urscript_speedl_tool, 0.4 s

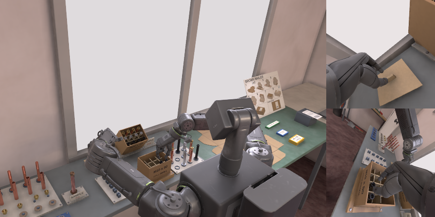R 60 825 1083, -2 100 -1, -97 -3 -26, 11, tips 13 23 104, 13 56 105, 6 37 54, -8 35 48, -19 35 43. L -259 888 1153, -6 99 8, 68 10 -73, 9, tips 13 -24 105, 13 -54 106, 6 -36 63, -8 -34 56, -18 -33 50. Base. Camera 952, 4 46 88, 100 -8 0

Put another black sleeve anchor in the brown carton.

speedl(in_tool([-0.144, -0.117, -0.037, 0.02, -0.03, 0.37]), a=5) # right
rq_move(216) # right
set_thumb([0.000, 0.000, 0.000]) # right
set_index([-0.003, 0.001, 0.000]) # right
set_middle([0.000, -0.002, 0.009]) # right
set_ring([0.000, 0.001, 0.011]) # right
set_little([0.002, -0.005, 0.009]) # right
speedl(in_tool([0.000, 0.000, 0.000, 0.00, 0.00, 0.00]), a=5) # left
rq_move(228) # left
set_thumb([0.000, 0.000, 0.000]) # left
set_index([0.000, 0.000, 0.000]) # left
set_middle([0.000, 0.000, 0.000]) # left
set_ring([0.000, 0.000, 0.000]) # left
set_little([0.000, 0.000, 0.000]) # left
set_base([0.000, 0.000, 0.000])
